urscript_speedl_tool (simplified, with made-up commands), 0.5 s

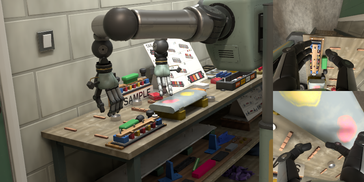R 97 501 1877, -1 99 -15, 10 -15 -98, 34, tips 0 -27 129, 23 102 129, 0 25 131, -23 102 129. L -135 428 1430, 1 100 2, -79 -1 62, 38, tips 0 29 145, 23 -27 147, 0 -27 147, -23 -26 146. Base. Camera 585, -2 25 97, 100 6 0

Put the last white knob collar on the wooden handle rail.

right: speedl(in_tool([0.063, -0.206, -0.018, 0.00, -0.09, 0.70]), a=5)
right: rq_move(185)
right: set_thumb([0.000, 0.000, 0.000])
right: set_index([0.000, 0.000, 0.000])
right: set_middle([0.000, 0.000, 0.000])
right: set_ring([0.000, 0.000, 0.000])
left: speedl(in_tool([0.000, 0.000, 0.000, 0.00, 0.00, 0.00]), a=5)
left: rq_move(179)
left: set_thumb([0.000, 0.000, 0.000])
left: set_index([0.000, 0.000, 0.000])
left: set_middle([0.000, 0.000, 0.000])
left: set_ring([0.000, 0.000, 0.000])
set_base([0.000, 0.000, 0.000])
